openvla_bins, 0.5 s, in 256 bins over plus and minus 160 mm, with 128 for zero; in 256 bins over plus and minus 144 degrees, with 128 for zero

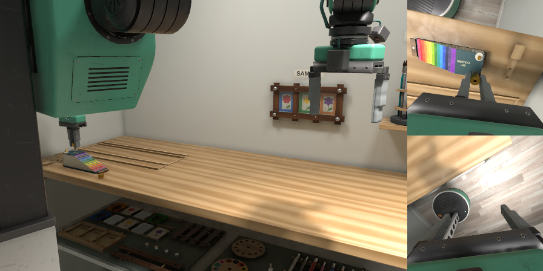R 262 -44 648, 1 98 22, 66 16 -73, 110. L -526 34 1414, 2 97 23, -86 -10 50, 20. Base. Camera 424, -1 -98 -22

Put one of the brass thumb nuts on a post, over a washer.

128 128 128 128 128 128 255 128 134 130 128 128 128 27 128 128 128
